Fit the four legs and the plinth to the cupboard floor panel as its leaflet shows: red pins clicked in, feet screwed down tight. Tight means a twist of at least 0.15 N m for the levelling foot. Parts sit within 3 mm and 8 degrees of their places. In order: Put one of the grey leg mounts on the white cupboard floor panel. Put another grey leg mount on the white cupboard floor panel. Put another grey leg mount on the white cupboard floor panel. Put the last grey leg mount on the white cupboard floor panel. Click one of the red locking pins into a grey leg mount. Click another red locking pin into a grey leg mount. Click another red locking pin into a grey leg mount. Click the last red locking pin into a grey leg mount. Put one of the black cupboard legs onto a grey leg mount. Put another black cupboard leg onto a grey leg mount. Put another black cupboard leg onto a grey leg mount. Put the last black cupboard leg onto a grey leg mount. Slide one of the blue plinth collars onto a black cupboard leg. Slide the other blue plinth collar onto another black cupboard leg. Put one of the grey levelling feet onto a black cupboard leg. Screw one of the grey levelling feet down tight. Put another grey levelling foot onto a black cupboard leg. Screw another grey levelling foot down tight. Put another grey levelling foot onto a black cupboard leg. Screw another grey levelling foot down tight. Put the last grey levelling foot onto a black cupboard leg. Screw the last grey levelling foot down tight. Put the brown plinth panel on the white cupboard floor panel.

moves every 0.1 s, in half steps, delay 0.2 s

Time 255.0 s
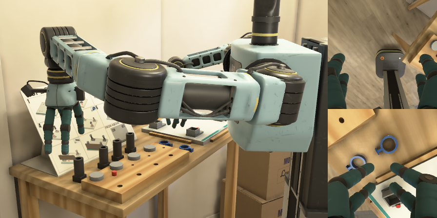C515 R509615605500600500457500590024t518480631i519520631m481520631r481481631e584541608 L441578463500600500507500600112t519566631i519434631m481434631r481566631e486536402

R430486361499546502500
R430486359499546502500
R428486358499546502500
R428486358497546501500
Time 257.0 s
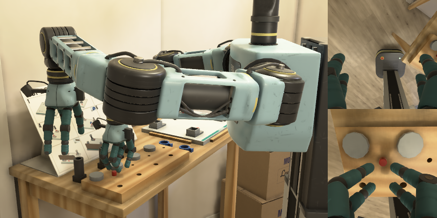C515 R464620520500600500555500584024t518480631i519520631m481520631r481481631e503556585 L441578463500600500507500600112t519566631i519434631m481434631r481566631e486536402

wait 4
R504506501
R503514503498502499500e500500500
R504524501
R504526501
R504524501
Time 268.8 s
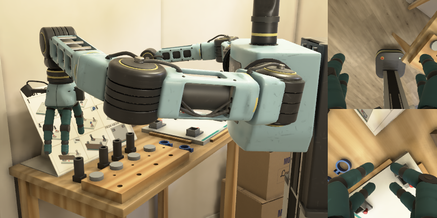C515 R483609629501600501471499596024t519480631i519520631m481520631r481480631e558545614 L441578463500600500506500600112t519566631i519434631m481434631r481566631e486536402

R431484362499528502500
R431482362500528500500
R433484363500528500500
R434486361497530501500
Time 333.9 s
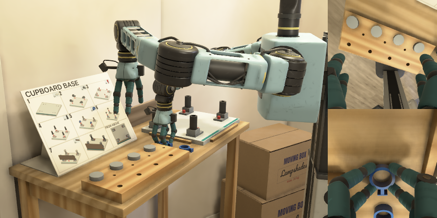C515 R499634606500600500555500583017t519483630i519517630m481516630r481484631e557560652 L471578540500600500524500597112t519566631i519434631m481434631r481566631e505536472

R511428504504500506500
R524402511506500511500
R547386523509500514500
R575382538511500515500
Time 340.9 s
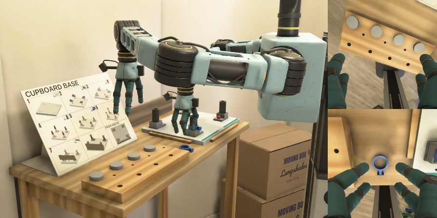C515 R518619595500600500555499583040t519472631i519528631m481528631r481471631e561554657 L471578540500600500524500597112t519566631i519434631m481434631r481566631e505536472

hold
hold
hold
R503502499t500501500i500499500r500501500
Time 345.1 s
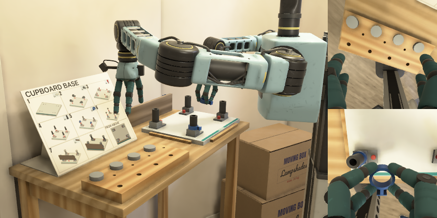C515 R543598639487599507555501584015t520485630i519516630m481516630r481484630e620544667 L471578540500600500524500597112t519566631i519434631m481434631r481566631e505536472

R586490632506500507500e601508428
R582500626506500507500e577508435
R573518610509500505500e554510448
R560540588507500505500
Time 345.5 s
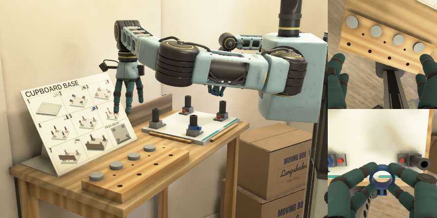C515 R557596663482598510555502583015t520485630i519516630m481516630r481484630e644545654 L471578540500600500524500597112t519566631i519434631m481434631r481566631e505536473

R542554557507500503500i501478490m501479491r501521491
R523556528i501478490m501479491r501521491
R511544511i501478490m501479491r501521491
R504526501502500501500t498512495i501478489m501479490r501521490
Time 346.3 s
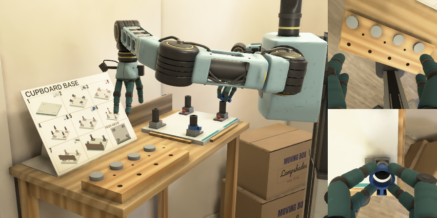C515 R569607682478597514555500584015t520485630i519516630m481516630r481483630e652546646 L471578540500600500524500597112t519566631i519434631m481434631r481566631e505536473

R501502498i502478490m502480491r502521490
R501506498499496497500i502478490m502480491r502521490
R501508498497494497500i502478490m502480491r502521490
R501508498i502478490m502480491r502521490
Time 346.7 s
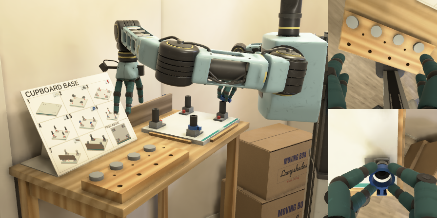C515 R569608682478597514555500584015t520485630i519516630m481516630r481483630e652546646 L471578540500600500524500597112t519566631i519434631m481434631r481566631e505536473

R500508500i502478490m502480491r502521490
R497504503i502478490m502480491r502521490
R495502502498500495500i502478490m502480491r502521490
R493500502494500489500i502478490m502480491r502521490
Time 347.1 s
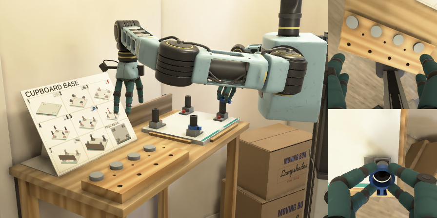C515 R569609682479597512553501585015t520485630i519516630m481516630r481483630e651546647 L471578540500600500524500597112t519566631i519434631m481434631r481566631e505536473

R493502502488500480500i502478490m502480491r502521490
R495502502484500475500t497512496i502478490m502480491r502521490e450498545
R496504500484500475500i502478490m502480491r502521490
R498508499486500475500i503478490m503480491r503521490
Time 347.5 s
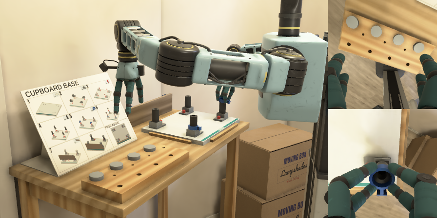C515 R568610683487599507553501585015t520485630i519516630m481516630r481483630e647545651 L471578540500600500524500597112t519566631i519434631m481434631r481566631e505536473

R500508500490500481500i503478490m503480491r503521490
R501504498t498513495i503478490m503480491r503521490
Ri503478490m503480491r503521490
Ri503478490m503480491r503521490
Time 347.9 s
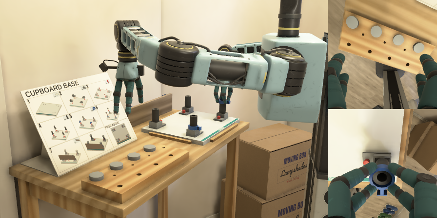C515 R567612683501600499553501585015t520485630i519516630m481515630r481484630e639545658 L471578540500600500524500597112t519566631i519434631m481434631r481566631e505536473

Ri503478490m503480491r503521490
Ri503478490m503480491r503521490
Ri503478490m503480491r503521490
R501502498i503478490m503480491r503521490
R501516496i503478490m503480491r503521490
R503532497i503478490m503480491r503521490
R503546497i503478490m503480491r503521490
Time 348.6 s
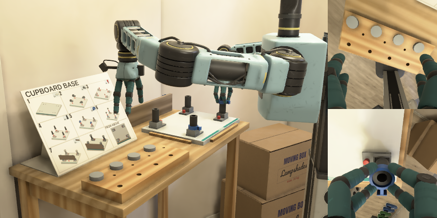C515 R567612683501600499553501585014t520485630i519516630m481515630r481484630e638545658 L471578540500600500524500597112t519566631i519434631m481434631r481566631e505536473

R503548499i503478490m503480491r503521490
R501540498i503478490m503480491r503521490
R501528498i503478490m503480491r503521490
R501516496i503478490m503480491r503521490
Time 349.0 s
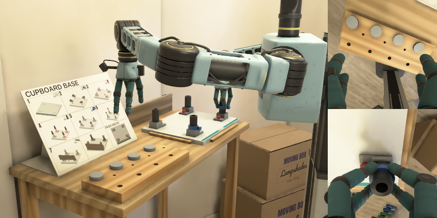C515 R567619683502600498553501585014t520486630i519516630m481515630r481484630e637545659 L471578540500600500524500597112t519566631i519434631m481434631r481566631e505536473

R501510496i503478490m503480491r503521490e500508500 Le499500502
Ri503478490m503480491r503521490
Ri503478490m503480491r503521490
Ri503478490m503480491r503521490
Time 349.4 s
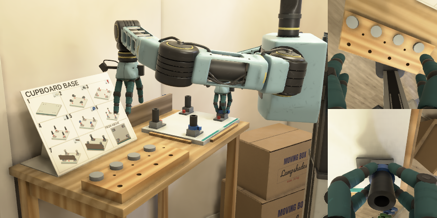C515 R567623683501600498553501585014t520486630i519516630m481515630r481484630e636545660 L471578540500600500524500597112t519566631i519434631m481434631r481566631e505536473

Ri503478490m503480491r503521490
Rt497512495i503478490m503480491r503521490
Rt499509497i503483493m503485494r503517493
Rt499503499i501494498m501495498r501506498
R501498498t500499500i500501500m500501500r500499500
Rt499497500i500503500m500503500r500497500
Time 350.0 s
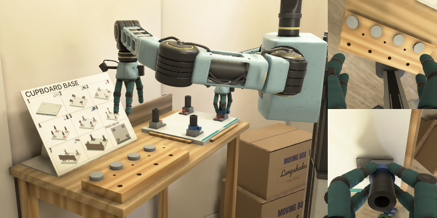C515 R567623683501600499553500585015t520485630i519516630m481516630r481484630e636546659 L471578540500600500524500597112t519566631i519434631m481434631r481566631e505536473

R501498498t499495500i500505500m500505500r500495500
R503496499t499489500i500511500m500510500r500489500
R503490497t499487500i500512500m500512500r500488500
R501472496t499491500i500507500m500508500r500493500
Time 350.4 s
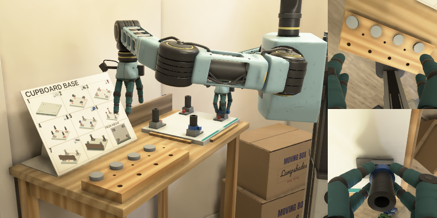C515 R567623683501600499553501585023t520481630i519520630m481520630r481479630e636546660 L471578540500600500524500597112t519566631i519434631m481434631r481566631e505536473

R501452496t499498500i500502500m500503500r500498500
R501432498r500501501
R503422499
R501424498
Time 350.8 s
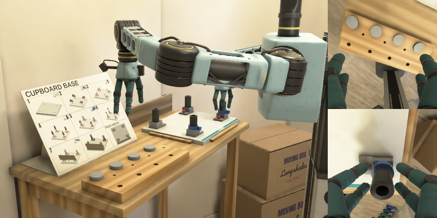C515 R567618683501600499553501585042t519471631i519529631m481529631r481471630e637545659 L471578540500600500524500597112t519566631i519434631m481434631r481566631e505536473

R501434496
R501456496
Re499504502
hold
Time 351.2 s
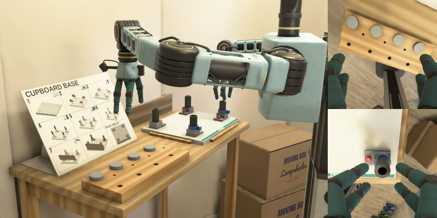C515 R567605683501600499553501585040t518472631i519528631m481529631r481472631e639544658 L471578540500600500524500597112t519566631i519434631m481434631r481566631e505536473

hold
hold
hold
hold
hold
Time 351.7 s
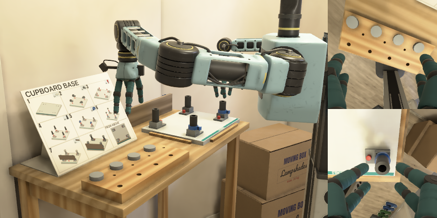C515 R567604683501600499553501585040t518472631i519528631m481529631r481472631e639545658 L471578540500600500524500597112t519566631i519434631m481434631r481566631e505537473

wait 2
B501503501
B502513506
B505526512
B507540518
R495492485502500501500 B509551523
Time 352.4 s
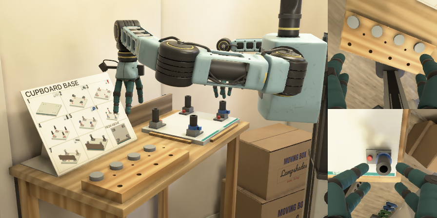C515 R566604682501600498552501585040t518472631i519528631m481529631r481472631e637545656 L471578538500600499523501597112t519566631i519434631m481434631r481566631e505537470

B510558526
B511561527
B511562527
B511558526
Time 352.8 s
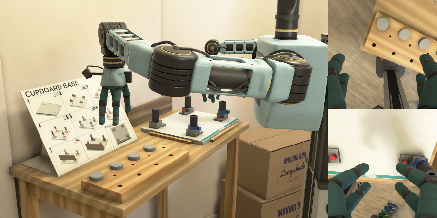C515 R548603659501600499547501588040t518472631i519528631m481529631r481472631e622545639 L463578510500600500517500599112t519566631i519434631m481434631r481566631e502537445

B509551524
B507541519
B505529513
B503514506
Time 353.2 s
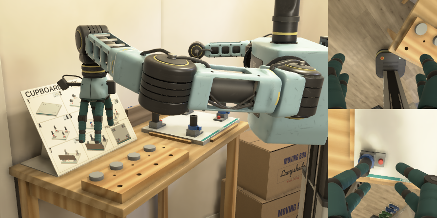C515 R530603632501600499540500592040t518472631i519528631m481529631r481472631e605545618 L456578476500600500509500600112t519566631i519434631m481434631r481566631e499537415

hold
hold
R502502505
hold
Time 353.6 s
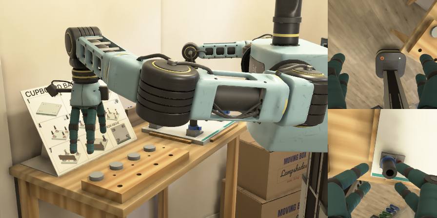C515 R525603622501600499538500593040t518472631i519528631m481529631r481472631e600545610 L454578465500600500507500600112t519566631i519434631m481434631r481566631e499536406

hold
hold
hold
hold
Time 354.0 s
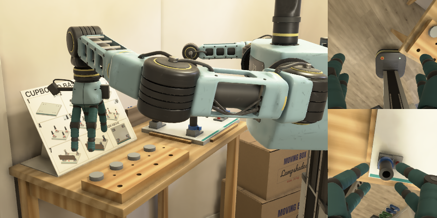C515 R525604623501600499538501593040t518472631i519528631m481529631r481472631e600545611 L454578467500600500507500600112t519566631i519434631m481434631r481566631e499537406

R488500480
R471498454500498500500
R451498427
R437500409500496500500
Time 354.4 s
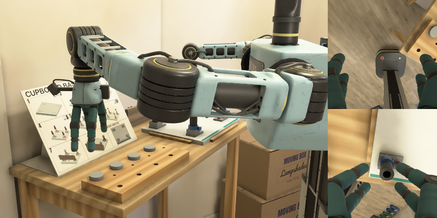C515 R524604623501600499538501593040t518472631i519528631m481529631r481472631e600545611 L454578467500600500507500600112t519566631i519434631m481434631r481566631e499537406

R425500394500496500500
R417500382499494502500
R413500376
R413502372499494502500
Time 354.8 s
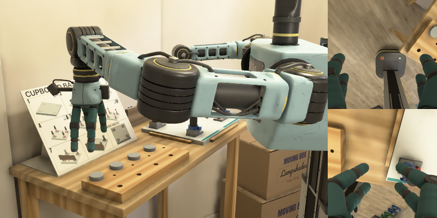C515 R514604609502600499536500593040t518472631i519528631m481529631r481472631e589545615 L454578467500600500507500600112t519566631i519434631m481434631r481566631e499537406

R411500371
R411500371499494502500
R410500373e354502473
R411500371499494502500e355498459
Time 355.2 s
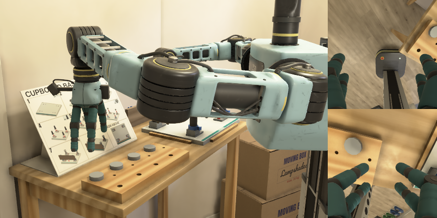C515 R498604587501600499533500594040t518472631i519528631m481529631r481472631e568545617 L454578467500600500507500600112t519566631i519434631m481434631r481566631e499537406

R410500373
R410500373500494504500
R408500372500494504500
R409500370
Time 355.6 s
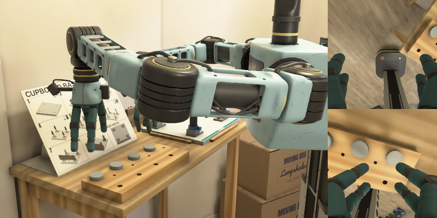C515 R482605564502600499530500595040t518472631i519528631m481529631r481472631e542546611 L454578467500600500507500600112t519566631i519434631m481434631r481566631e499536406

R411502371499496502500
R412504374499496504500
R415514381499494504500
R422524392
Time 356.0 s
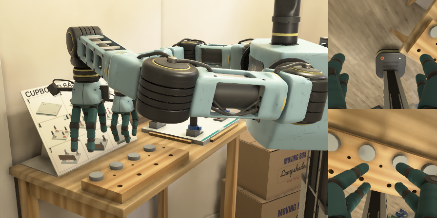C515 R465605542502600500527499596040t518472631i519528631m481529631r481472631e520547595 L454578467500600500507500600112t519566631i519434631m481434631r481566631e499536406

R437542413500496504500
R456554438500496504500
R475560465
R489552485
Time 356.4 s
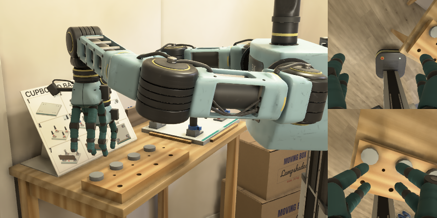C515 R451609522502600500525500597040t518472631i519528631m481529631r481472631e507549574 L454578466500600500507500600112t519566631i519434631m481434631r481566631e499536406

R496534499
R501516503
R501504503
hold
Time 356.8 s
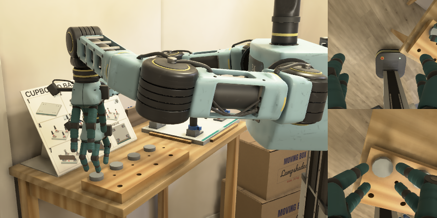C515 R448619517501600500523500597040t518472631i519528631m481529631r481472631e505554567 L454578466500600500507500600112t519566631i519434631m481434631r481566631e499536406

hold
hold
hold
R503498503
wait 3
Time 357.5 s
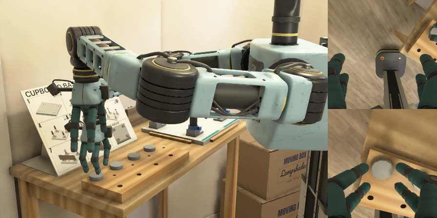C515 R447619518500600500523500597040t518472631i519528631m481529631r481472631e506554567 L454578466500600500507500600112t519566631i519434631m481434631r481566631e499536406

R502508501
R502518501
R503528499
R503530499
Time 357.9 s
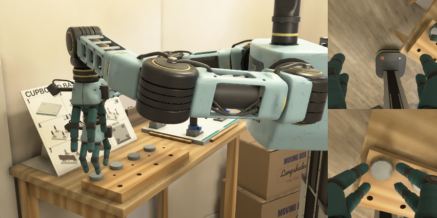C515 R447620518500600500523500597040t518472631i519528631m481529631r481472631e506554567 L454578466500600500507500600112t519566631i519434631m481434631r481566631e499536406

R503528499
R502522501
R504512501
hold
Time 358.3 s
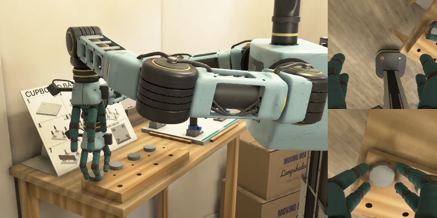C515 R447625518500600500523500597040t518472631i519528631m481529631r481472631e506556566 L454578466500600500507500600112t519566631i519434631m481434631r481566631e499536406

hold
hold
Rt500504501i500496501m500496501r500505500
hold
Rt500504500i500496500m500496500r500505499
